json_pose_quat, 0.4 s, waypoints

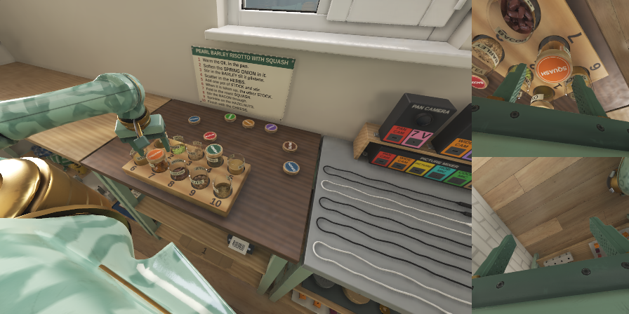R 28 -605 728, 0 -1 -100, -1 100 -1, 110. L 300 509 938, 13 16 -98, -80 60 -1, 68. Base. Head 40 45. Camera 154 52 1311, 54 45 -71, 64 -77 0
{"right": {"position": [0.028, -0.605, 0.728], "rotation": [0.002, -0.005, 1.000, -0.005], "gripper": 0.110}, "left": {"position": [0.300, 0.509, 0.938], "rotation": [0.093, -0.446, 0.889, 0.044], "gripper": 0.068}, "base": [0.000, 0.000, 0.000], "head": [0.699, 0.787]}

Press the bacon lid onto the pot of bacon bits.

{"right": {"position": [0.029, -0.605, 0.728]}, "left": {"position": [0.353, 0.513, 0.962], "rotation": [0.075, -0.333, 0.940, 0.022], "gripper": 0.072}}
